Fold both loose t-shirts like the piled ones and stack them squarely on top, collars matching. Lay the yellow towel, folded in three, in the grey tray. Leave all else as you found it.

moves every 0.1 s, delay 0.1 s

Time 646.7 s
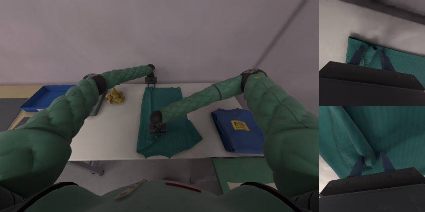C550 R497682331500600500600500500048e613580348 L482683461500600500600500500048e415590359 E500549

R513498499 L513497499500500500496
R513499499500500500496 L513498499500500500496
R513499499 L513498499
R513497499 L513495499
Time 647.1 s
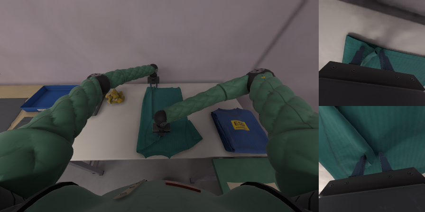C550 R503681331499600500600501500040e618579346 L489682461500600500600500500039e420591360 E500549

R511485499 L510484499
R507472499e511481498 L507471498
R505464499e509475499 L505463498
R504464499 L505464498
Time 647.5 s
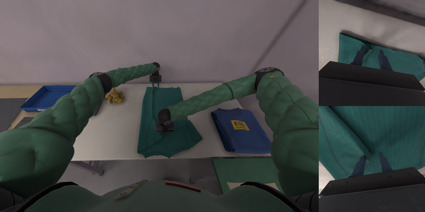C550 R506674331499600500600501500040e623571344 L492675461500600500600500500039e419586361 E500549

R502478499 L502477499
hold
R500499499
hold
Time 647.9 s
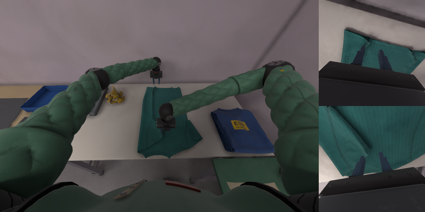C550 R508667332499600500600501500040e625568344 L493668462500600500600500500039e419584362 E500549

hold
R513495513 L491493478e484498498
R527491528500500500497 L483489459
R535488535 L477487449
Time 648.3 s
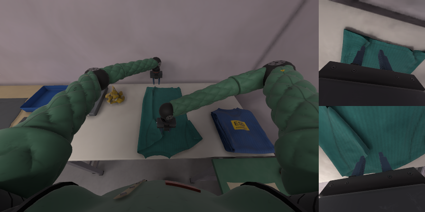C550 R512666335499600500600501500040e631565340 L491667456500600500600500500039e407581359 E500549

R535489534e531483480 L480487449
R535489535e525483482 L480488450
R535490537 L480488451e461496486
R535489536500501499500 L479489450e463497485
